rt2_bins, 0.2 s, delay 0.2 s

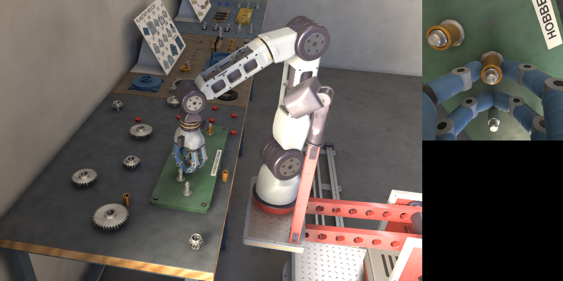R 618 157 43, 2 0 -100, -90 44 -2, 15, tips 18 -16 146, 18 15 146, -18 6 143, -18 -6 143. Base. Camera 403 1161 826, 12 -82 -55, -99 -17 3

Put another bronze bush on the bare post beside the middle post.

0 128 128 128 128 128 130 221 128 121 130 128 136 131 128 133 130 128 123 130 128 128 128
